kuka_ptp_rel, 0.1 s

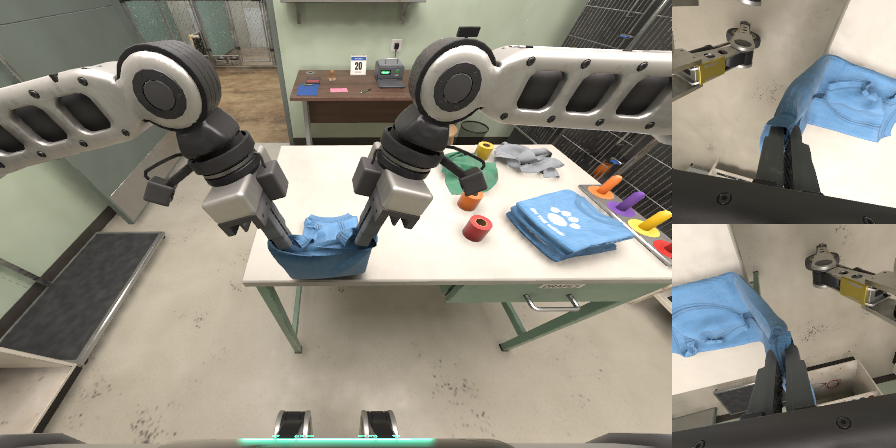R joints 100 37 -91 120 107 -75 -10, 330 -41 1060, -10 29 -95, -99 -5 9, 5. L joints 88 45 -77 125 102 -84 -6, 324 79 1059, -7 -29 -95, 99 4 -9, 4. Torso joints 456. Base. Head 0 49. Camera 118 0 1326, 66 0 -75, 0 -100 0

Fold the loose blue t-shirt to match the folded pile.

R: PTP_REL {A1 -0.86, A2 -0.78, A3 0.05, A4 -3.53, A5 0.75, A6 -0.94, A7 -2.70}
R: GRIP(3.8)
L: PTP_REL {A1 -0.49, A2 -0.83, A3 -0.11, A4 -3.57, A5 0.45, A6 -0.64, A7 -2.66}
L: GRIP(2.1)
